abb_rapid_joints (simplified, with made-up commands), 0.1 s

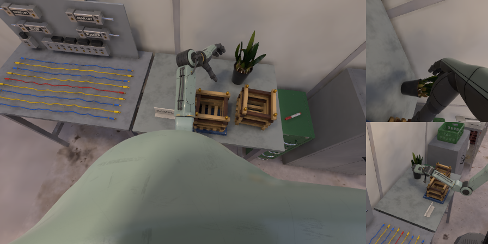R joints 14 25 88 -41 -68 -6, 692 -309 216, -12 -67 -73, 93 -33 14, 115, tips 19 -21 143, 27 132 144, 5 134 145, -16 135 140. Torso joints 779. Base. Camera 91 -12 878, 43 -8 -90, -19 -98 0
MoveAbsJ [13.8,24.9,88.2,-40.5,-67.8,-6.3], v10, fine, tool0;
g_MoveTo 115.2;
Set_thumb [19.4,-20.7,143.0];
Set_index [27.1,132.0,144.5];
Set_middle [5.0,134.5,144.5];
Set_ring [-16.5,135.4,139.8];
Set_torso [778.8];
Set_base [0.0,0.0,0.0];

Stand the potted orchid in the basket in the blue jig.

MoveAbsJ [17.6,27.1,82.4,-39.1,-57.5,-16.2], v300, fine, tool0;
Set_thumb [19.4,-21.8,142.2];
Set_index [27.1,134.2,144.2];
Set_middle [5.0,134.3,144.6];
Set_ring [-16.6,135.2,139.9];
